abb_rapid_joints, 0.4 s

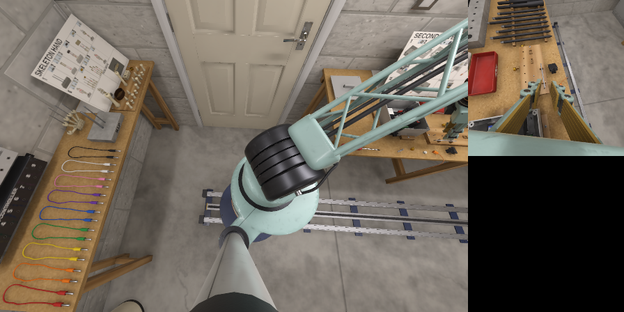R joints 112 53 101 -95 19 -46, -427 -828 926, -46 -29 -84, -42 90 -8, 27. Torso joints 224. Base. Head -45 69. Camera 19 170 1627, 26 -26 -93, -71 -71 0
MoveAbsJ [112.3,52.5,101.4,-94.7,18.8,-45.6], vmax, fine, tool0;
g_MoveTo 26.9;
Set_torso [224.2];
Set_base [0.0,0.0,0.0];
Set_head [-45.1,68.7];

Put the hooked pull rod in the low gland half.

MoveAbsJ [113.5,55.2,103.4,-129.5,21.7,-24.7], vmax, fine, tool0;
Set_base [0.1,0.0,0.0];
